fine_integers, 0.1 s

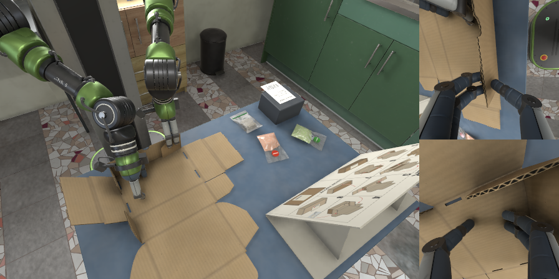R 463 -54 20, 2 6 -100, -95 30 0, 50, tips 0 -35 145, 12 30 146, -12 33 147. L 390 84 58, 35 -8 -93, -91 21 -36, 7, tips 0 11 142, 12 -17 145, -12 -9 144. Base. Camera 852 -82 640, -53 36 -77, 53 85 3
46314,-5376,1958,-18296,24946,590,4961,0,-3478,14524,1152,3041,14584,-1151,3346,14663,38960,8414,5820,-18000,22497,-4133,679,0,1107,14220,1151,-1706,14498,-1152,-859,14370,0,0,0

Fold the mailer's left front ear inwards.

46018,-5477,855,-18150,24928,600,5223,0,-3340,14535,1152,3841,14984,-1151,3278,14653,39507,8096,5799,-17993,22495,-4180,1142,0,1306,14120,1151,-2106,14498,-1152,-1259,14370,0,-2,0
